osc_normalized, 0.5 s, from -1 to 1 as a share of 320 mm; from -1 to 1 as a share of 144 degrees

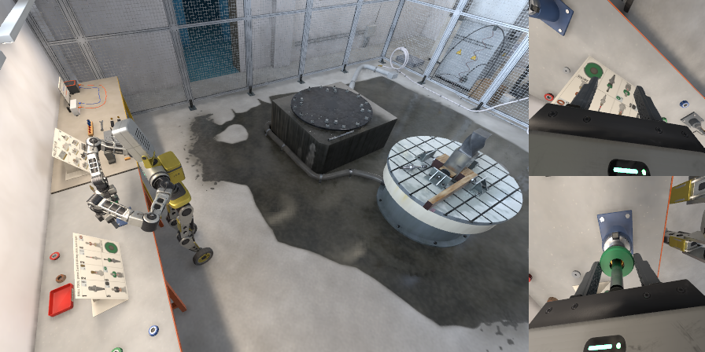R 368 -59 204, 0 1 -100, -100 6 0, 57. L 386 258 345, 0 -1 -100, -26 97 -1, 65. Base. Camera 161 1389 1570, -42 -54 -73, -80 60 1

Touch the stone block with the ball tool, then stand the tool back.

[0.001, 0.001, 0.009, -0.001, 0.000, 0.000, -0.35, 0.000, 0.000, 0.000, 0.000, 0.000, 0.000, -0.17, 0.000, 0.000, 0.000]
